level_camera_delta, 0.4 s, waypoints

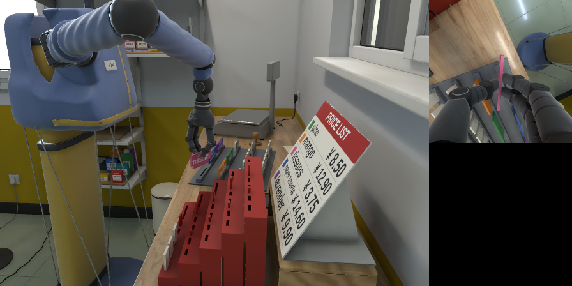R -57 454 1326, -5 100 4, -80 -7 60, 0, tips 0 -12 176, 15 10 177, -15 10 178. Base. Camera 586, 0 30 95, 100 1 0

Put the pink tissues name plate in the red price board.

R492487450500551500500t500524487i500481491m500481491 B500500500
